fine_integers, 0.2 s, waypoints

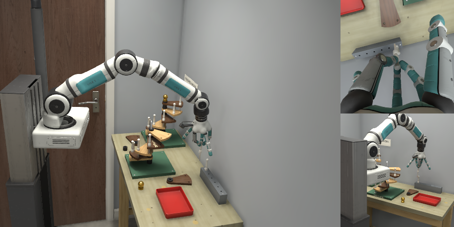R 753 76 214, 12 15 -98, 80 57 18, 7, tips 0 -10 145, 97 -32 142, 6 9 146, -8 10 146, -100 -32 140. Base. Camera 409 -1472 1017, 10 92 -38, 99 -8 7
75338,7562,21381,14062,27508,2857,661,0,-988,14548,9710,-3180,14169,625,909,14576,-771,1048,14609,-9965,-3243,14017,0,0,0

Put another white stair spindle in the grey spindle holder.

81002,5687,15781,19158,23646,2585,1124,0,1569,12547,9696,-3173,14179,-761,-1081,12891,816,-1051,12720,-10039,-3271,13985,-15,-64,0
